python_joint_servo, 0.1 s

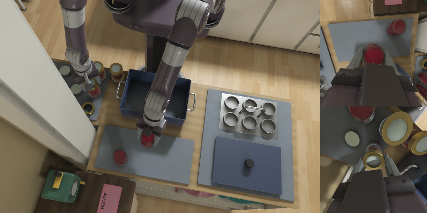R joints 10 26 28 105 1 21 128, 405 -249 97, -1 0 -100, -66 75 1, 58. L joints -15 45 17 69 -1 31 1, 609 45 144, 31 -7 -95, -26 -97 -1, 57. Torso joints 829. Base. Camera 869 96 1080, -39 -3 -92, -18 98 4
right.servo_j([0.175, 0.455, 0.481, 1.835, 0.009, 0.375, 2.238])
right.gripper.move(0.058)
left.servo_j([-0.261, 0.781, 0.300, 1.207, -0.020, 0.532, 0.017])
left.gripper.move(0.057)
torso.move(0.829)
base.move(0.000, 0.000, 0.000)

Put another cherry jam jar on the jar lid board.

right.servo_j([0.175, 0.458, 0.486, 1.836, -0.001, 0.366, 2.434])
right.gripper.move(0.073)
left.servo_j([-0.351, 0.633, 0.346, 1.348, -0.009, 0.498, -0.002])
left.gripper.move(0.047)
